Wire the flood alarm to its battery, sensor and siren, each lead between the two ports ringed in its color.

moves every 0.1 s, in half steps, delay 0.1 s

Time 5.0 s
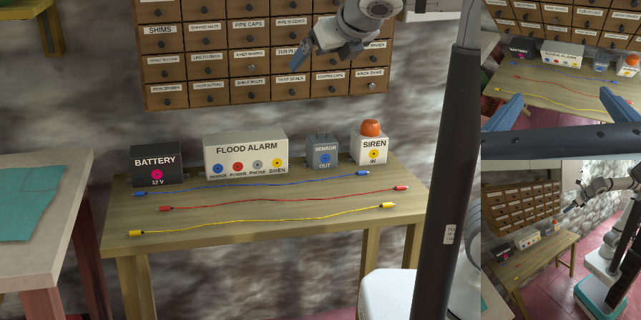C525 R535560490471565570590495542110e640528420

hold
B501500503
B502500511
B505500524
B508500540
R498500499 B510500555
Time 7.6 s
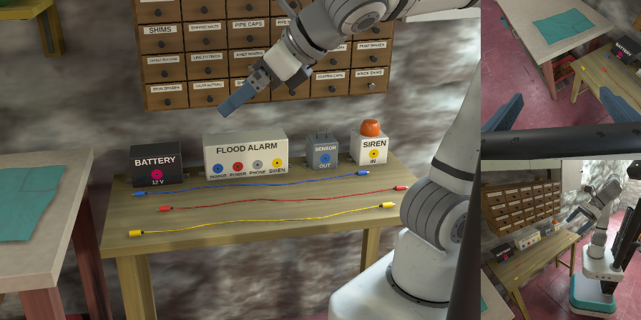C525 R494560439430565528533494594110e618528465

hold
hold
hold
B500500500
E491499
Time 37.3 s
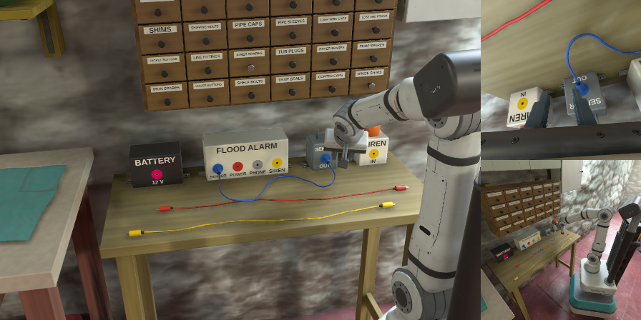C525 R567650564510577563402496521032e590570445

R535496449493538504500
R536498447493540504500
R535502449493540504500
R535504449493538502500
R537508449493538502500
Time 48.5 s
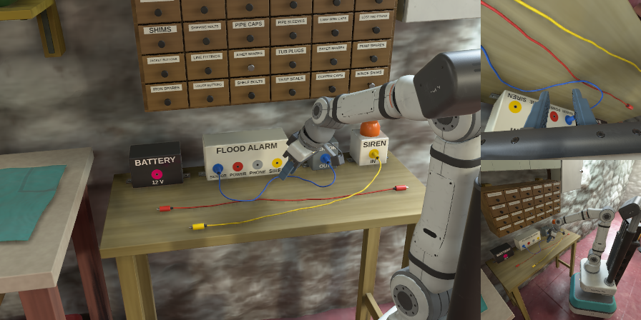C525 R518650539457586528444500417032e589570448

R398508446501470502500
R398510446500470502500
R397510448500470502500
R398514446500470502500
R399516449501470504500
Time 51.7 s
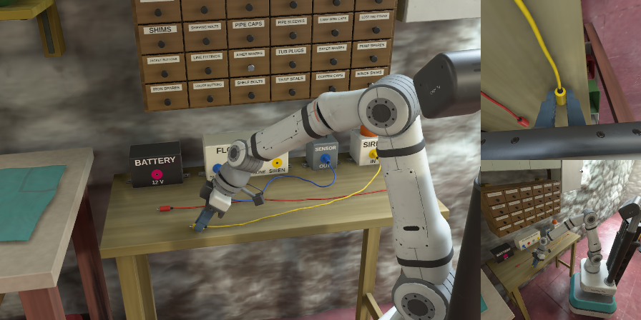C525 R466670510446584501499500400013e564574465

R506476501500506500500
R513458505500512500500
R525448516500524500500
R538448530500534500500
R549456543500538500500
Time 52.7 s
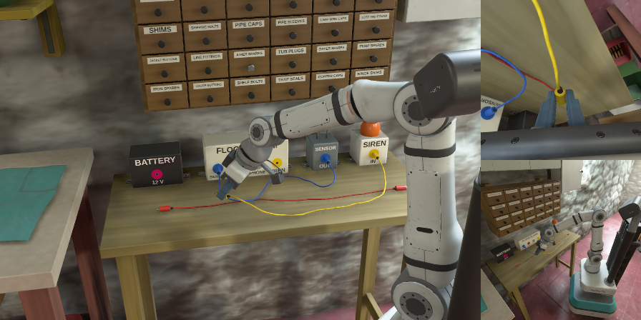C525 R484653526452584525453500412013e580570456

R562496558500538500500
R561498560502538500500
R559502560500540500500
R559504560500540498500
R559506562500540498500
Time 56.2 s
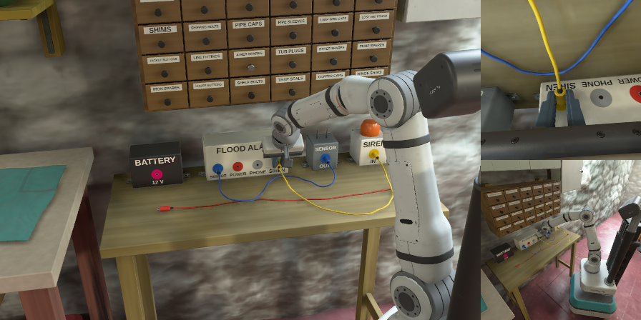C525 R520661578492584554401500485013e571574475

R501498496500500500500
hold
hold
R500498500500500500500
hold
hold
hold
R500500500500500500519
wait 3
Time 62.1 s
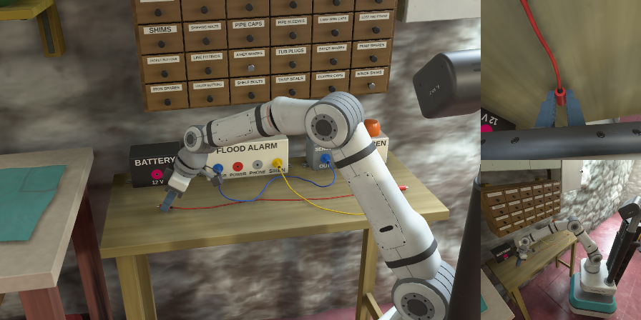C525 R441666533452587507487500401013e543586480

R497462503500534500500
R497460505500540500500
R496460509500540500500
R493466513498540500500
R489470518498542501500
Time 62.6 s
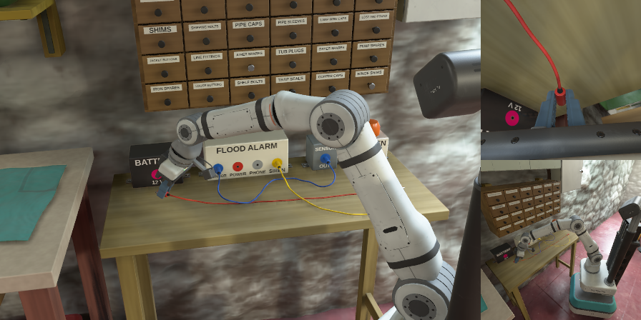C525 R440657535457587522455500411013e543584476

R484476523500542500500
R483484529500542500500
R481496535500540500500
R483504535500540500500
R485510535500540500500
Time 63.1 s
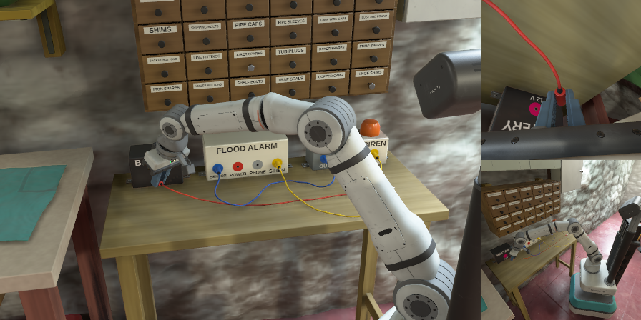C525 R436654543468587536426500433013e535589478

R488514534500542500500
R489518534500542500500
R492518533500540500500
R494520533500540502500
R494520532500540502500
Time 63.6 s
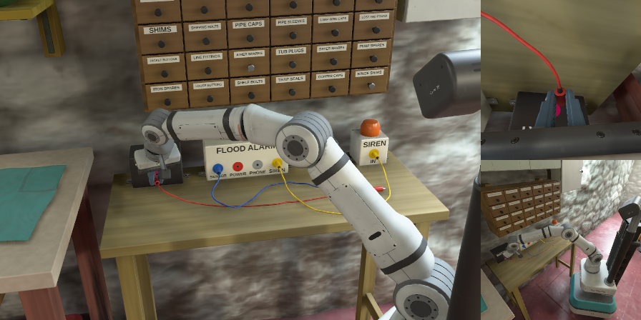C525 R433659552484588546405499468013e525599482

R495520528500536500500
R499516522500528498500
R501510515500520500500
R500506508502512500500
hold
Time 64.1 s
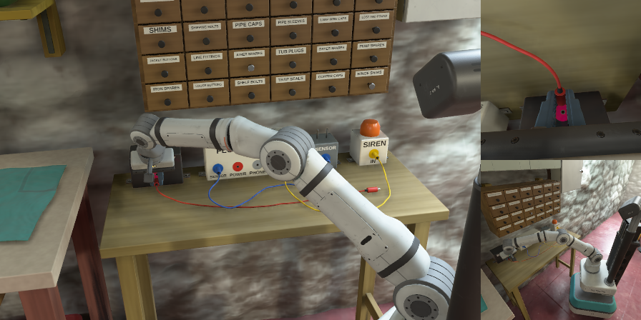C525 R432662557493587548401500487013e519607485

R500500500
hold
hold
R499496514498498500500
R495494528500494500500
R495498528
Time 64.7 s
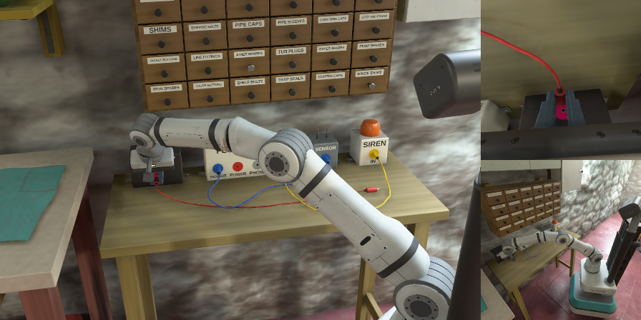C525 R432661560493587548401500485013e518609487

R498498518
R499498514
R499500514
R497500514
R498498516
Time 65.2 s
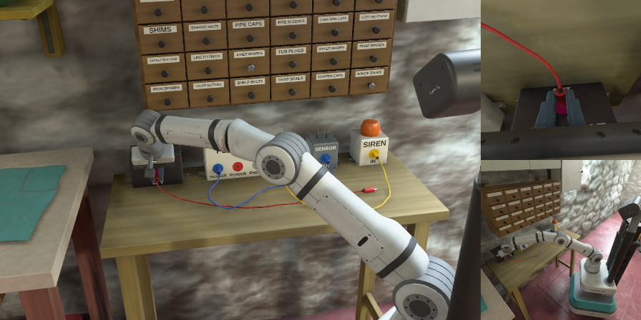C525 R431661563492587548401500484013e516612489

R497500522
R496498524
R497500522
R498500518
hold
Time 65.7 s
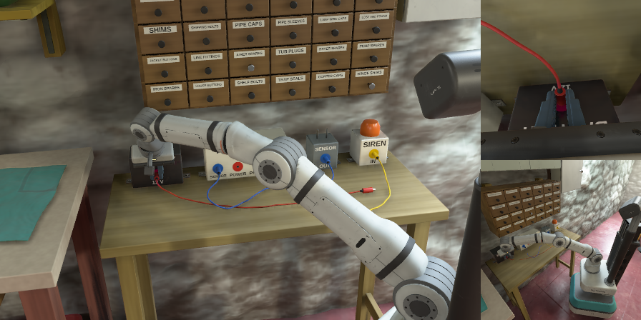C525 R431661565493588547401500485013e515615491

hold
R500500508
R501498502
R500498498
R501498496
hold
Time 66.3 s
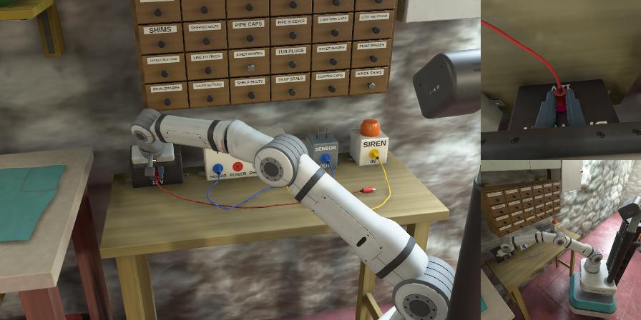C525 R431661565492587548401500484013e516613490

hold
R500498500
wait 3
R500498498500500500519
hold
hold
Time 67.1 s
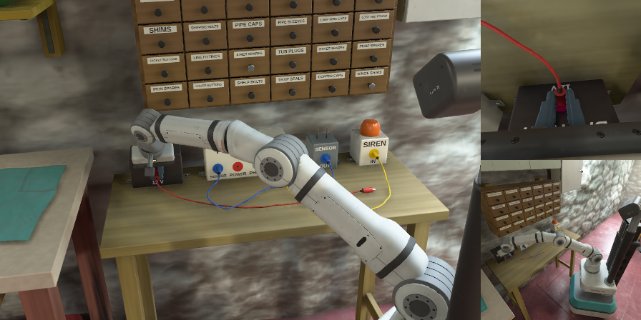C525 R431661565492587548401500484013e516613490

hold
hold
hold
hold
R507492487500502500500
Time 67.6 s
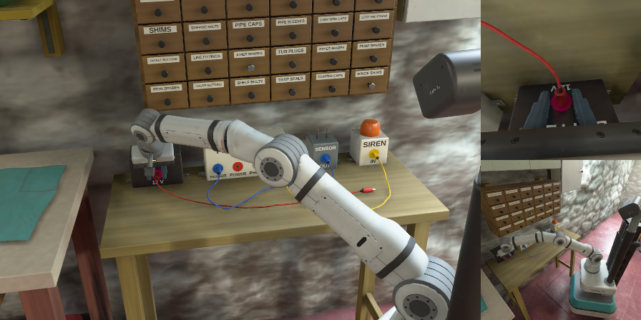C525 R431661565492587548401500484032e516613490

R517480471500504500500
R543468459500510500500
R569464455500520500500
R592466459500526498500
R605472466502528499500
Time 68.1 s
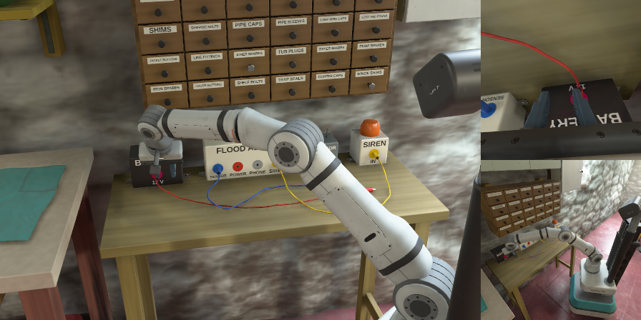C525 R447654555500587550400500499032e527598482

R611480478500530498500
R613484483500530498500
R614488487500528498500
R616490489502528499500
R615492493501530496500
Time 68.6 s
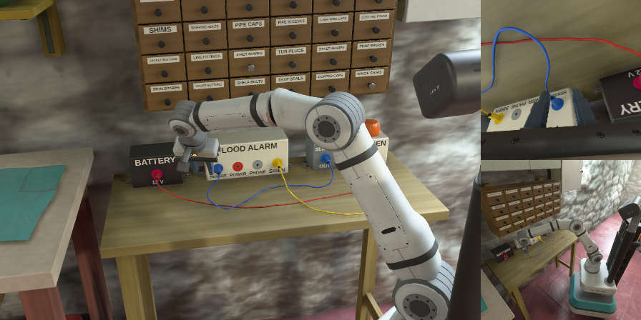C525 R474650551512586550402500522032e545583475

R614496495501530496500
R614496497500530498500
R616496498502528499500
R616500498500528498500
R615500500500528498500
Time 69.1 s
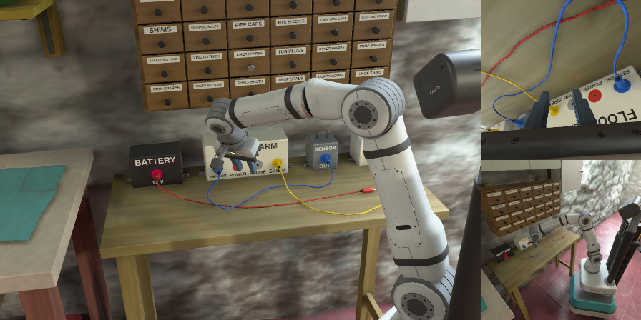C525 R507650549526585545412501548032e561575469

R615502500500530498500
R613504501503530497500
R613504501503528497500
R613506503502528499500
R614508503500528498500
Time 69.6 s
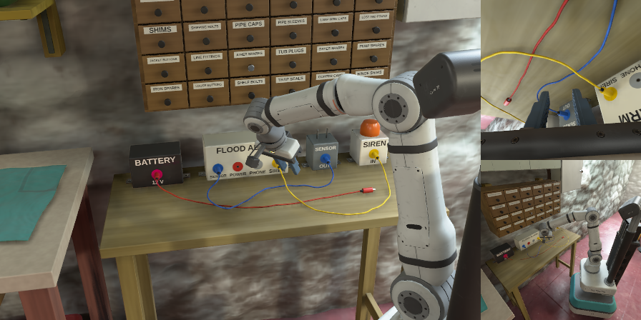C525 R536651550538584539428501569032e573572464

R614510503500528498500
R613512503502530499500
R613512503502530499500
R612518505501528496500
R610522506501528496500
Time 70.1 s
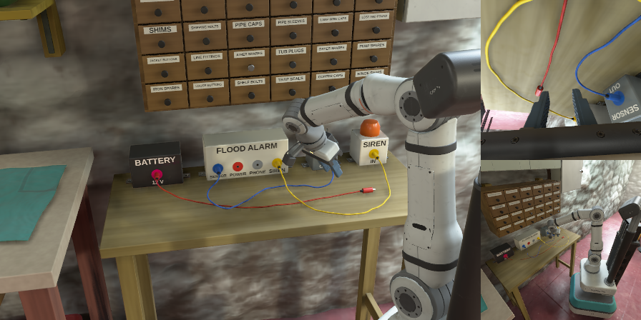C525 R563654550547583530446501584032e581570460

R599526506502526499500
R583530506502522499500
R557530504502516499500
R530526503500512498500
R512516501
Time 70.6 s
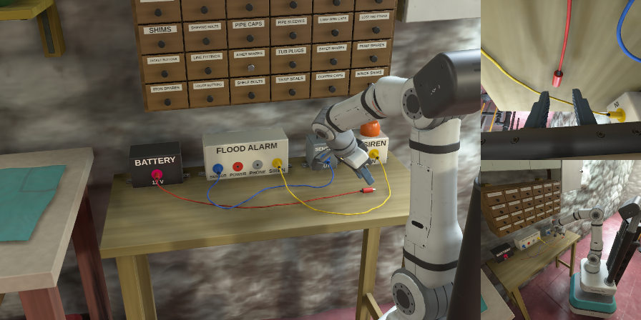C525 R581662551553582522462500592032e583571462

hold
hold
hold
hold
R499512498
R499526496502500500500
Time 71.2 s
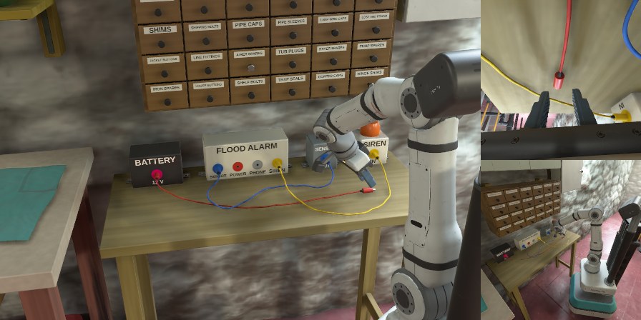C525 R582664551553582521462500593032e582571463

R499530496
R501524496
R500516500
R500510500
hold
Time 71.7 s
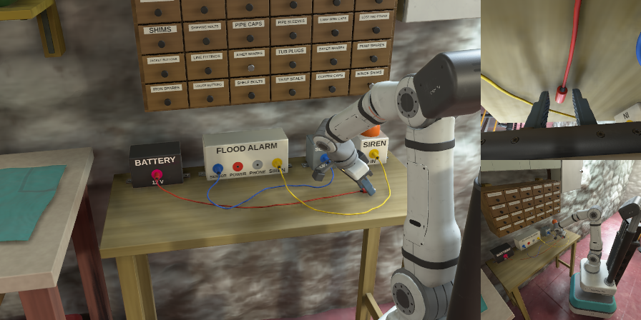C525 R582669550553582522462500593032e581571465

hold
hold
R500500500500500500468
hold
hold
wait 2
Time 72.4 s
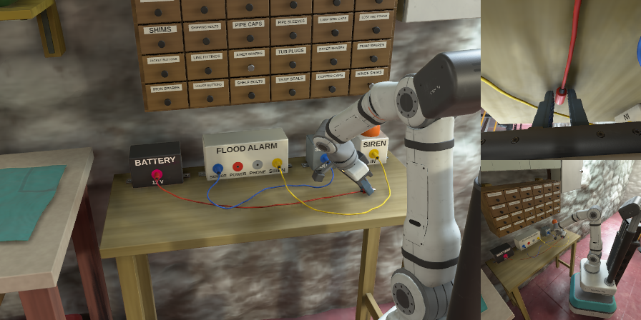C525 R581669550553582522462500593013e581571465

hold
R497492495500498500500
R495476488500494500500
R480462483500486500500
R457454483500476500500
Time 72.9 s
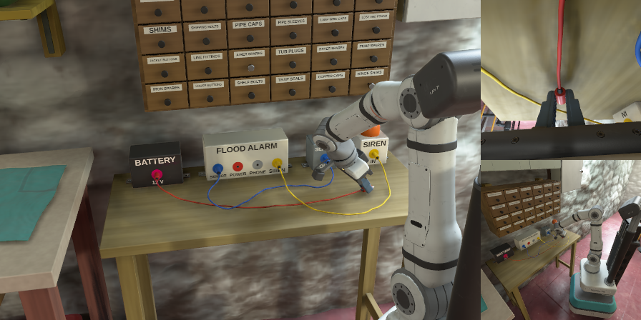C525 R580665548552582524458500591013e583570461

R433456486500468500500
R421462493500464500500
R414472499500464500500
R410480505500464500500
R408486506500462500500
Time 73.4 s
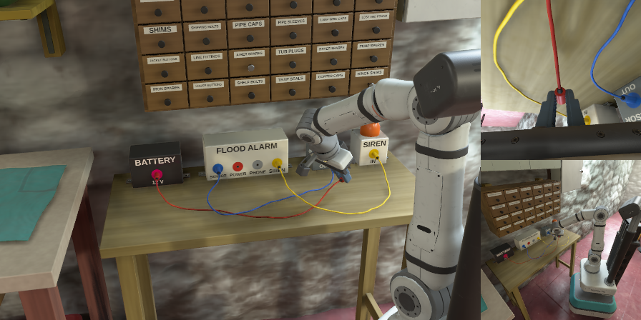C525 R559656547542582539432500574013e584570455

R409490509500462500500
R409492511500462502500
R408494513500464502500
R408496514500464500500
R405500516500462500500
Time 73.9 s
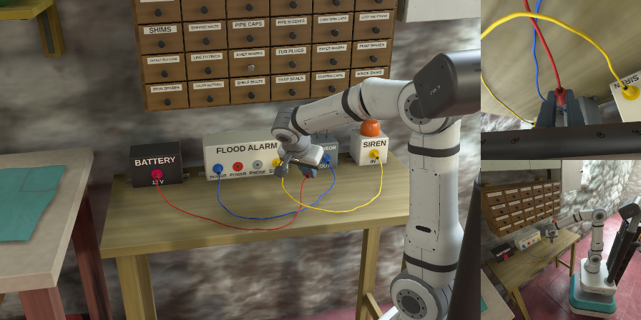C525 R533654551526582552410501544013e579570459

R407502516500462500500
R407504518500462502500
R408506521500464502500
R410506521502464500500
R412510524502462500500
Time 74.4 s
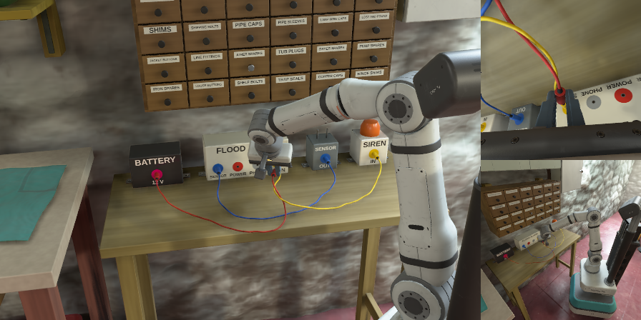C525 R509656556508582557401501512013e571572465

R411514528500462500500
R420516532500466502500
R432518535500468502500
R453518532501474502500
R473516524502484500500
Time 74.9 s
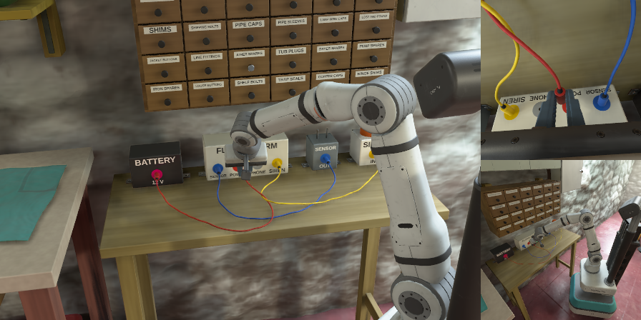C525 R493660563492582557401500486013e562576473

R490510514500492500500
R497502505500496500500
hold
hold
R502500500
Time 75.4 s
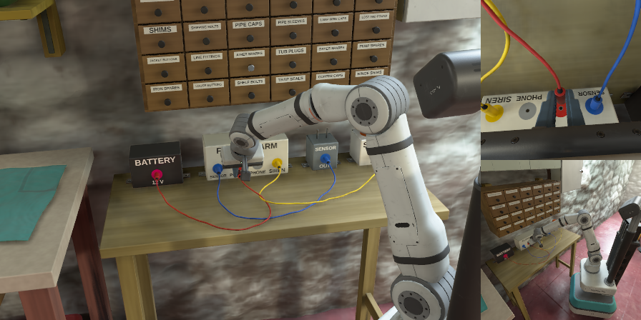C525 R491661565490582557402500482013e561577474

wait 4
R500500508500502500500
R500500518500504500500
R499500522500504500500
R497500520
R498500518500502500500
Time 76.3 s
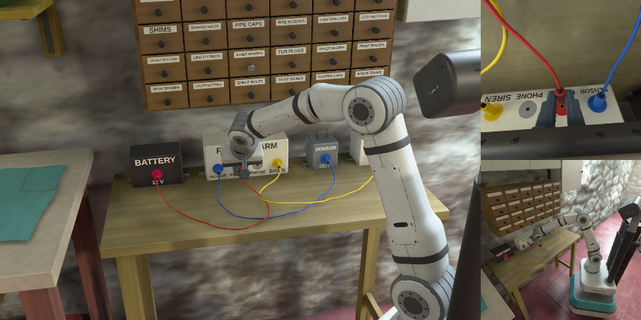C525 R491661568491582557401500484013e559578477

R498500516
R497500514
R497498512
R499500514
R498500518
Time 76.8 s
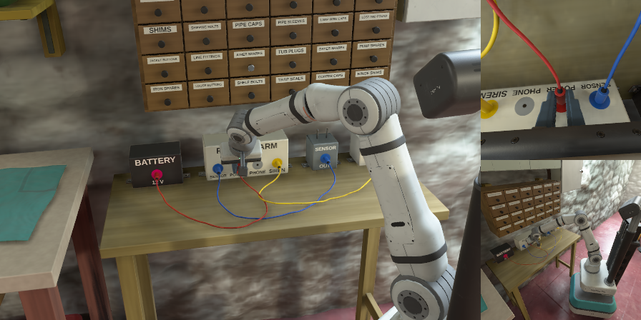C525 R491661572492582556401500485013e557579479

R497500522
R496500526
hold
R498500518
hold
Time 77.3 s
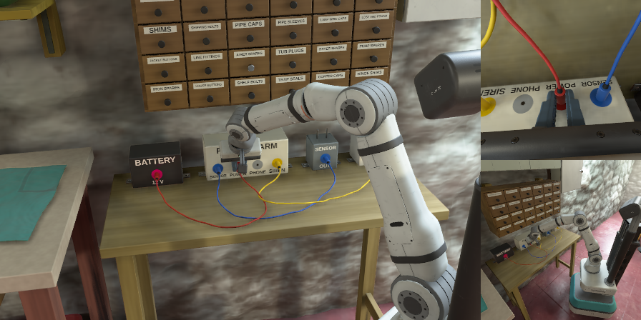C525 R490661574492583555401500485013e557580480

hold
R500500510
R500500502
R500500498
hold
R501500496
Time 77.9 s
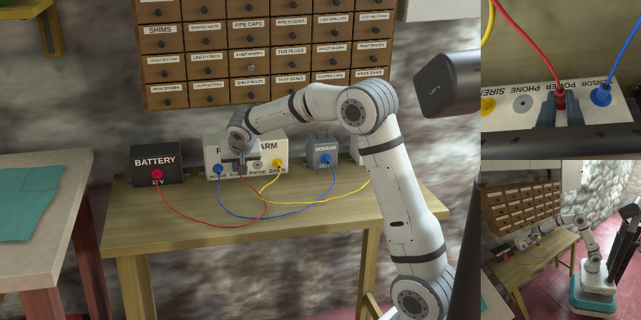C525 R490661574491582557401500485013e557579480

hold
hold
R500498500
hold
hold
hold
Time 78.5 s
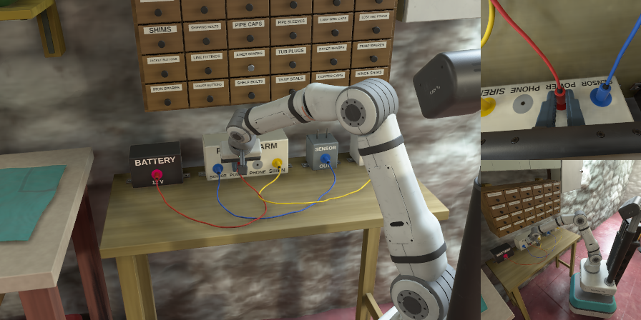C525 R490661574492582557401500485013e557579480

R500500500500500500518
hold
hold
hold
hold
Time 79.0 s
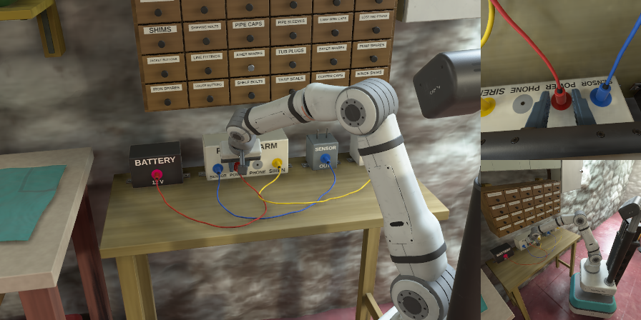C525 R490661574492582557401500485031e557579480

hold
R502496492
R503486478
R506472460
R510458443
R511448431
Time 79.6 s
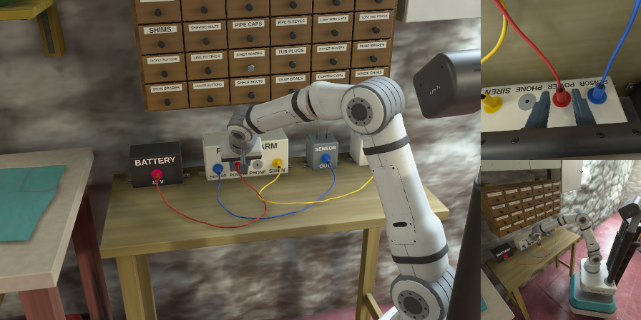C525 R491656566492582557401500485031e561576474

R512440427
R511438429
R510442434
R508452444
R505466462
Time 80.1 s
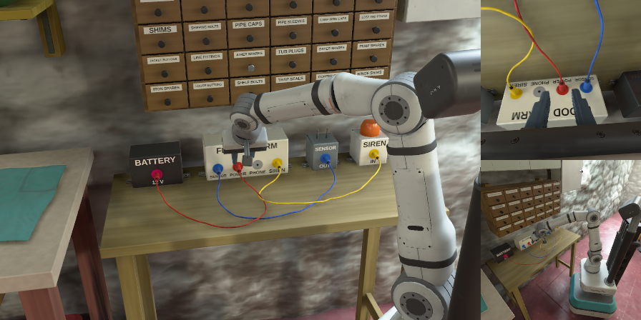C525 R494642549492582557401500485031e572572462

R505478479
R502490490
hold
hold
hold
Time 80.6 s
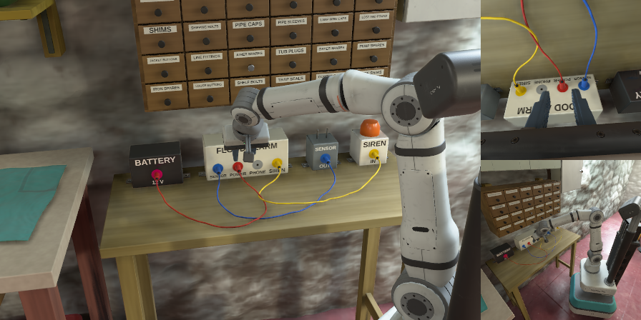C525 R495639546492582557401500485031e573571460

hold
hold
hold
hold
hold
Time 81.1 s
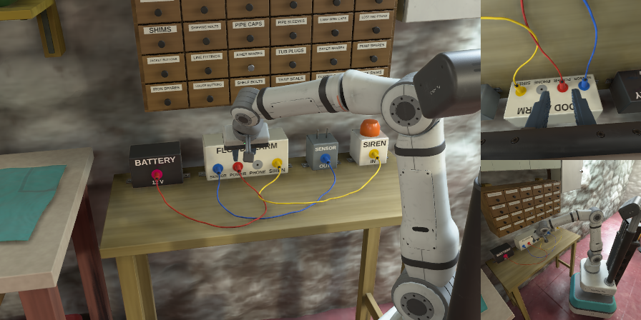C525 R495639546492582557401500485031e573571460

hold
hold
hold
hold
hold
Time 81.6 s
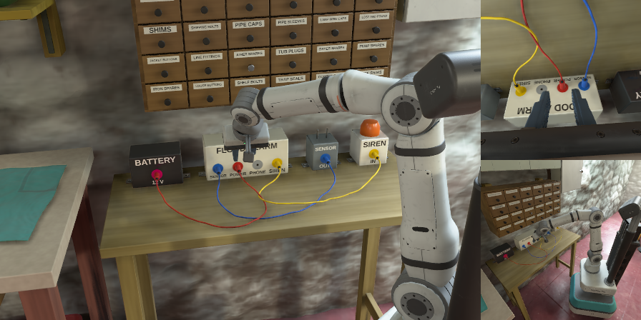C525 R495639546492582557401500485031e573571460

done
